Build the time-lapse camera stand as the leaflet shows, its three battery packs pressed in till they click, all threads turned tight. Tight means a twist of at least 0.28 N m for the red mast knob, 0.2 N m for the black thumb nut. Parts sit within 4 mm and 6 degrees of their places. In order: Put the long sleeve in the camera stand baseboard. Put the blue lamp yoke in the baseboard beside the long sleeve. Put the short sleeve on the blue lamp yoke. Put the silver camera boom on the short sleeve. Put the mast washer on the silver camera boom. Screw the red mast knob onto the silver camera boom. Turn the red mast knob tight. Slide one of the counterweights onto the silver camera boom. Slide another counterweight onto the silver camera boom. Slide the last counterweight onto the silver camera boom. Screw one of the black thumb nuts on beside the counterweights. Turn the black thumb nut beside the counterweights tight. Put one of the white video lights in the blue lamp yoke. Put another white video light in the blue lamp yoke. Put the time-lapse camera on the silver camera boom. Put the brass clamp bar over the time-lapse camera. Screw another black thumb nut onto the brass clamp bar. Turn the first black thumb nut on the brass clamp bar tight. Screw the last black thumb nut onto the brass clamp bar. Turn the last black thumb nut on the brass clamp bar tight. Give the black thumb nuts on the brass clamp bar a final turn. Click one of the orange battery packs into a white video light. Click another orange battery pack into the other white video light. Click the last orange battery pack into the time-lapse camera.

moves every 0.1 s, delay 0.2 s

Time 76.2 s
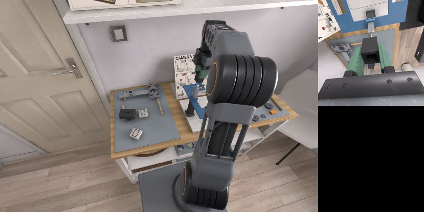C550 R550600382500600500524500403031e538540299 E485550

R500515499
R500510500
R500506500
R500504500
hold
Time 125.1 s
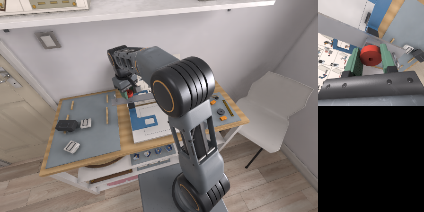C550 R463615364500600500436500424038e511543298 E485550

hold
hold
hold
hold
hold
R500500500500496500500
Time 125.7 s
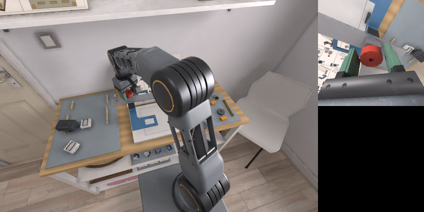C550 R463615365500600500436500424053e511543298 E485550

R500500500500477500500
R500499500500457500500
R500499500499447500500
R500500500499445500500
R500500500500445501500
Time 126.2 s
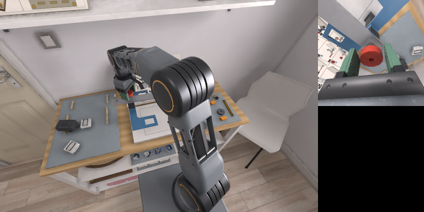C550 R463615365500600500474500403053e511543298 E485550

R500499500500445501500
R500499500500445501500
R500500500500445500500
R500500500500445500500
R500499500499445500500
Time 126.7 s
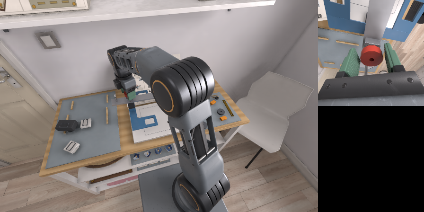C550 R463615364500600500570500428053e511543298 E485550

R500499500499446501500
R500500500500446501500
R501500500500445500500
R500500500500445500500
R500500500500445501500
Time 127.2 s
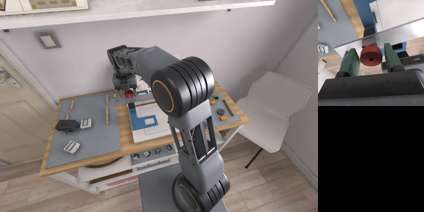C550 R463615364500600500597500523053e511543298 E485550

R500499500500445501500
R500499500500445500500
R500500500500445500500
R500500500499445500500
R500499500499445500500
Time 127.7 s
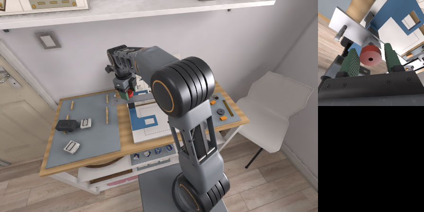C550 R463615364500600500530500595053e511543298 E485550

R500500500500445501500
R500500500500445501500
R501499500500445501500
R500499500500445500500
R500500500500445500500
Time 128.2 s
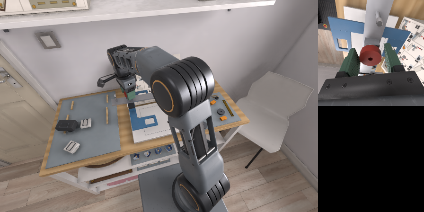C550 R463615364500600500433500574053e511543298 E485550

R500500500500445501500
R500500500500445501500
R500499500500449500500
R500499500500468500500
hold
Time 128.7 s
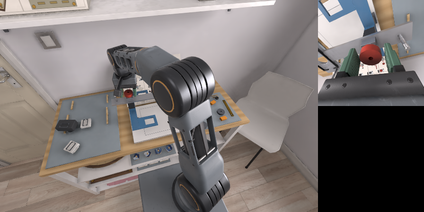C550 R463614364500600500402500481053e511543298 E485550

hold
R500500500500500500500
hold
hold
hold
R501500499
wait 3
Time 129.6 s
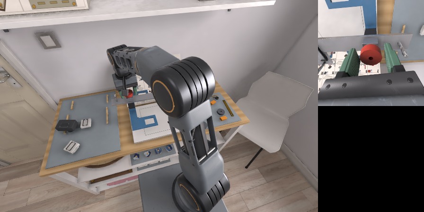C550 R463614364500600500407500463053e511543298 E485550

R500500500500500500479
hold
hold
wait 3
R500500500500504500500
R500500500500523500500
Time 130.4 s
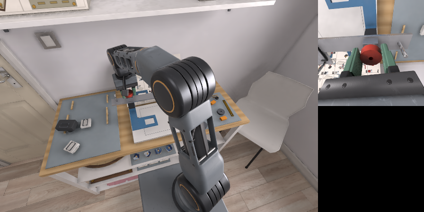C550 R463614364500600500407500463041e511543298 E485550

R500500500500543500500
R500500500500553500500
R500500500500555499500
R500500500500555499500
R501500500500555499500
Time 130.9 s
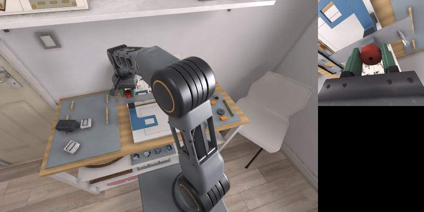C550 R463614364500600500401500516041e512543298 E485550

R501500500500555499500
R501500500500555499500
R501500500500556499500
R501500500500555499500
R501500500499555499500
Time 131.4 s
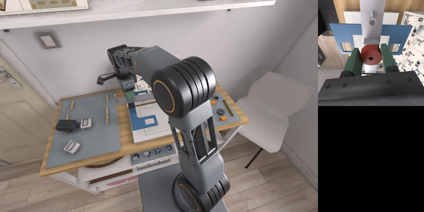C550 R463614364499600500463499593041e512543297 E485550

R501500500499555499500
R501500500499555499500
R501500500499555499500
R501500499500555499500
R501500499500555499500
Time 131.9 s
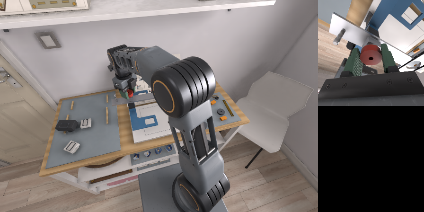C550 R463614364500600501561500579041e512543298 E485550

R500500499500555499500
R500500499500555499500
R500500500500555499500
R500500500500555499500
R500500500500555499500
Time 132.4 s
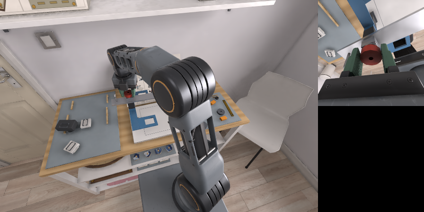C550 R463614364500600500599500488041e511543298 E485550

R500500500500556499500
R500500500499555499500
R500500500499555499500
R500500500499555499500
R500500500499555499500
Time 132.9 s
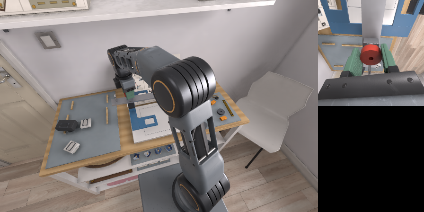C550 R463614364499600501540501408041e512543298 E485550

R500500500499555499500
R500500500499552499500
R500500500499533499500
hold
hold
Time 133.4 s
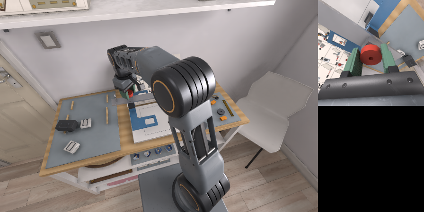C550 R463615364500600500443500417041e511543298 E485550

R500500500500500500500
hold
R500500500500500500512
hold
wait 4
R500500500500496500500
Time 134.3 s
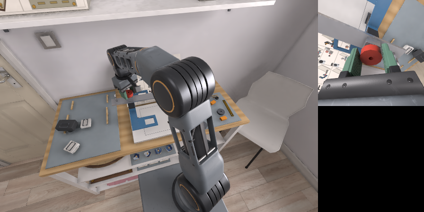C550 R463615364501600500435500424048e511543298 E485550

R500500500500477501500
R500500500500457501500
R500500500500447500500
R500500500500445500500
R500500500499445500500
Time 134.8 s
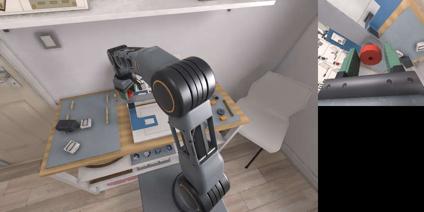C550 R463615364500600500464500407053e511543298 E485550

R500500500499445501500
R500500500500445501500
R501500500500445501500
R500500500500445500500
R500500501500445500500
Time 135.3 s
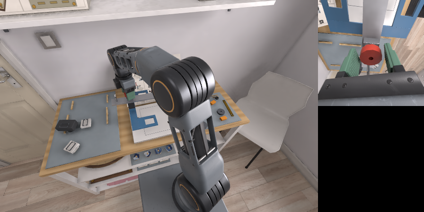C550 R463615364500600500562500421053e511543298 E485550

R500500500500445500500
R500500500499445500500
R500500500499445501500
R500500500500445501500
R501499500500445501500
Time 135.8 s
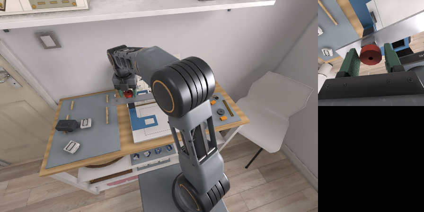C550 R463615364501600500599499513053e511543298 E485550

R500500500500446500500
R500500500500445500500
R500500500500445500500
R500500500500445501500
R500500500500445501500
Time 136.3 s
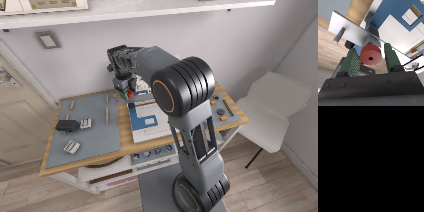C550 R463615364500600500539500592053e511543298 E485550

R500500500500445500500
R500500500500445500500
R500500500499445500500
R500500500500445501500
R500500500500445501500
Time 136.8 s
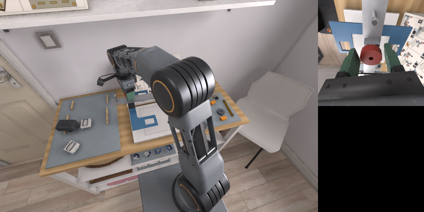C550 R463615364500600500441500581053e511543298 E485550

R500499500500445500500
R500500500500445500500
R500500500500449501500
R501500500500468501500
R501500500500489500500
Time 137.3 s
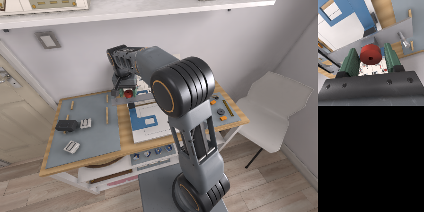C550 R463615364501600500400501490053e511543298 E485550

R500500500
hold
R500500500500500500479
hold
hold
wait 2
